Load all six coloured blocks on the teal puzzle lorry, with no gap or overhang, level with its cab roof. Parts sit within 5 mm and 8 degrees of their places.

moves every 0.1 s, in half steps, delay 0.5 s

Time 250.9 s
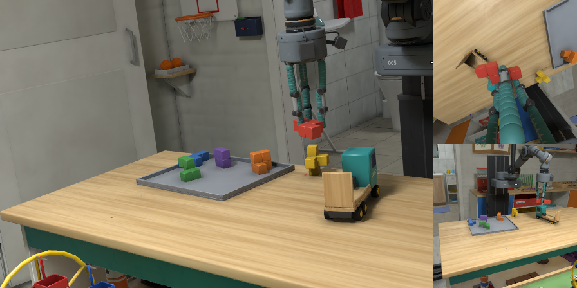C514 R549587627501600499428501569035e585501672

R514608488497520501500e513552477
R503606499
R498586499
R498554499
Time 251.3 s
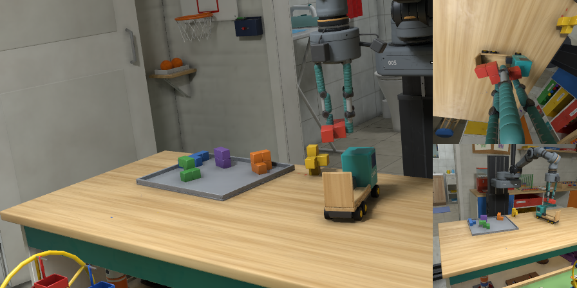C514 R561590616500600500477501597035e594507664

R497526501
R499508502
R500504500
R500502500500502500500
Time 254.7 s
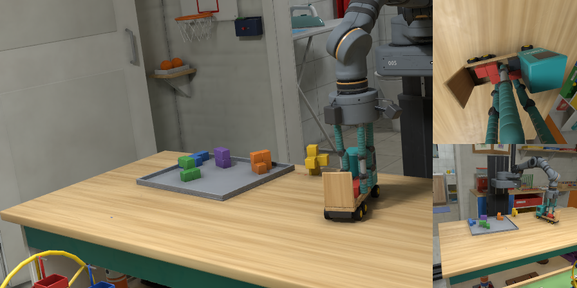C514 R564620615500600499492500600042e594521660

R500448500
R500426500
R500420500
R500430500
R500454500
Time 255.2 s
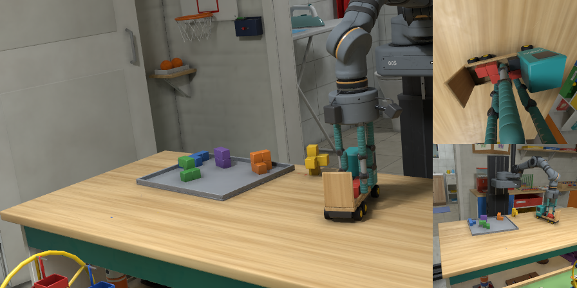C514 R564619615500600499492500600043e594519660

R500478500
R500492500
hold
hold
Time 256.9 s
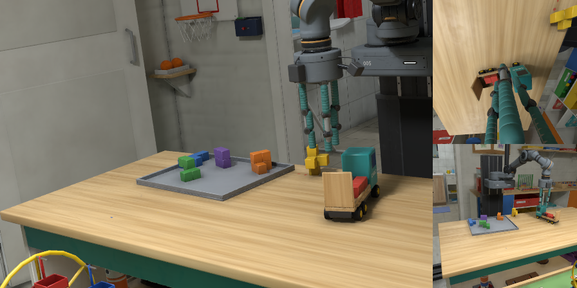C514 R545599632500600499492501600043e576509681

hold
hold
hold
hold
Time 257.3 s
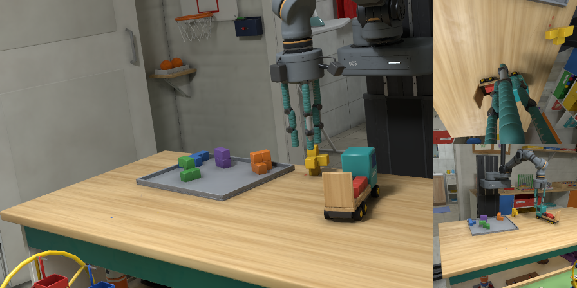C514 R542599635500600499492501600043e573509683

R491500510500496500506
R478502523500488500500
R454506548500476500500
R435510570500464500500
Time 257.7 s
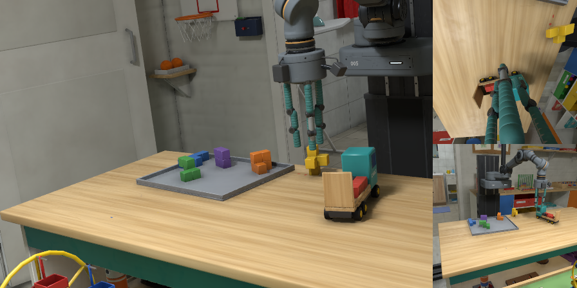C514 R542599635500600499492501600043e573509683

R419512586500456500500
R418512590501454498500
R418512590501454498500
R416512589500452500500
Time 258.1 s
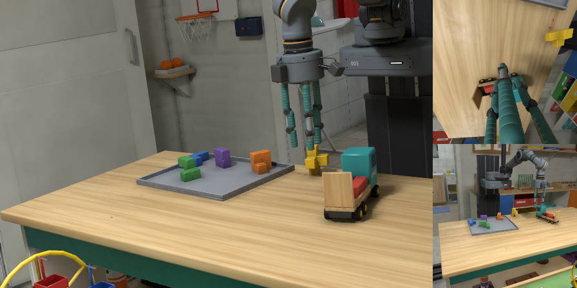C514 R539599638500600499486501599049e571507686

R416514589500452500500
R416512589500452500500
R416512589502454501500
R418514590502454501500
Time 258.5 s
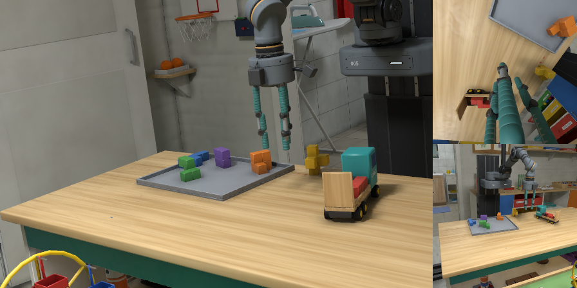C514 R522602657500600499455501589049e558504696

R418514590500452500500
R416512589500452500500
R416512589500454500500
R417516587500454500500e443532556
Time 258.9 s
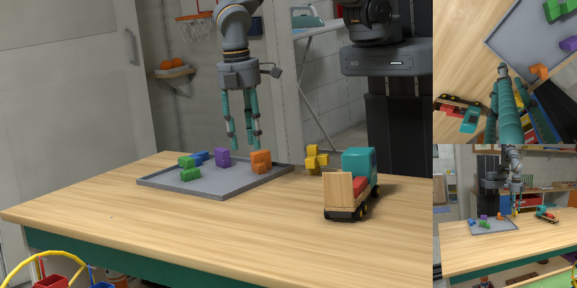C514 R503604676500600499427501568049e545504707

R417518587499454502500
R422520585499456502500
R438518567499464502500
R459518544500476500500
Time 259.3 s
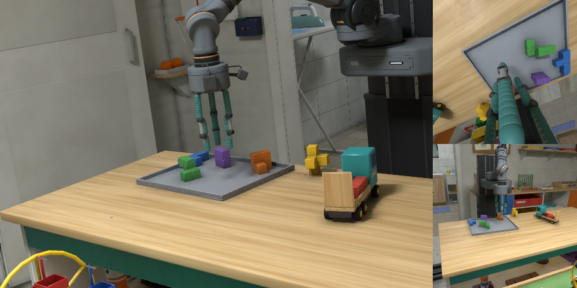C514 R485607695500600500408500538049e530507719

R480512519499488502500
R492508506499496502500
hold
R499502502
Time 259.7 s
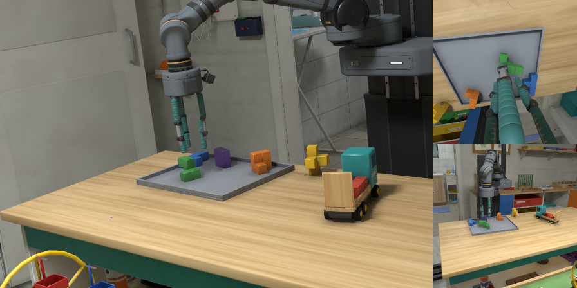C514 R468611713500600500400500506049e518515730

hold
hold
hold
R501510503
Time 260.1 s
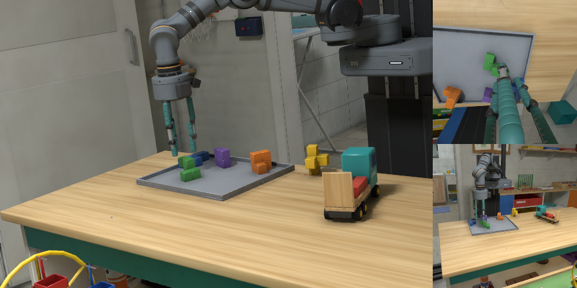C514 R464614717500600500400500498049e516518733

R502522507502502501500
R502534507
R501538503
R500530500
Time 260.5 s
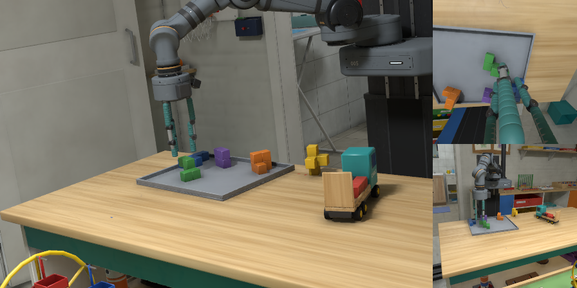C514 R464614717500600500400500498049e516518733

R498516499
hold
hold
hold
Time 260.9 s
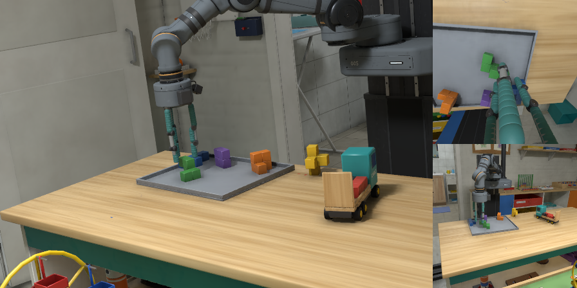C514 R464620719500600501400500499049e515521732

R502502501500500500474
hold
R500500500
hold
hold
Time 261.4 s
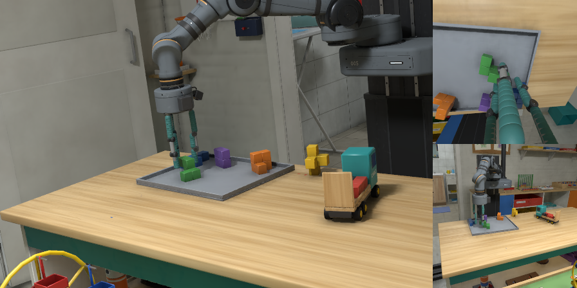C514 R464622718500600500400500499049e515522732

hold
hold
hold
R500496500500500500490
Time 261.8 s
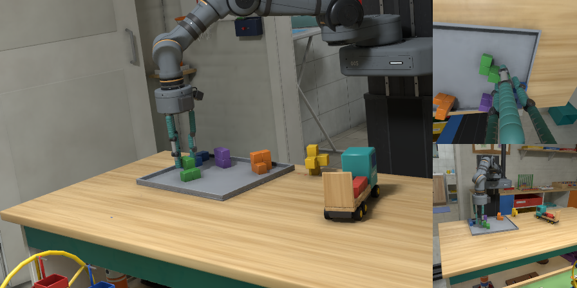C514 R464622719500600500400500499030e515522732

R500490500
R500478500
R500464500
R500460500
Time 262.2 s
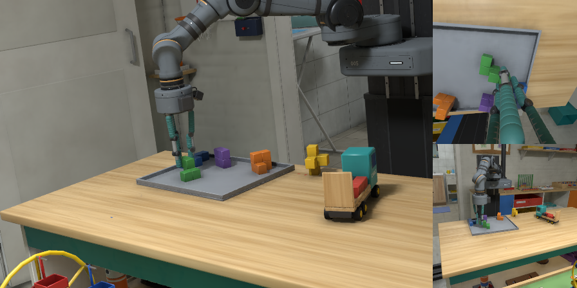C514 R464622719500600500400500499029e515522732

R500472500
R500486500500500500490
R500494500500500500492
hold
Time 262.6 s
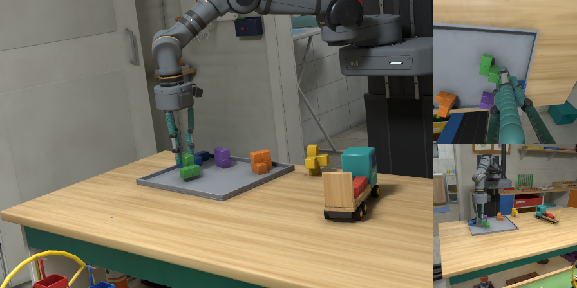C514 R464618719499600500400499499029e516519733

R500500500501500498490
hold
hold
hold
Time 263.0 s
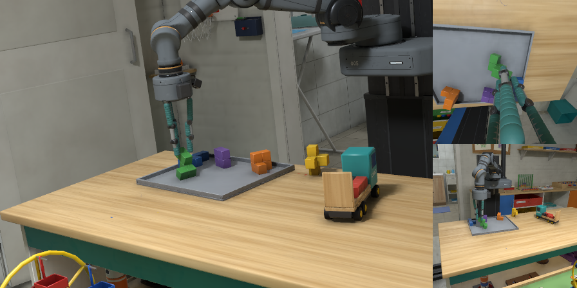C514 R464614718499600500400499499030e517517733

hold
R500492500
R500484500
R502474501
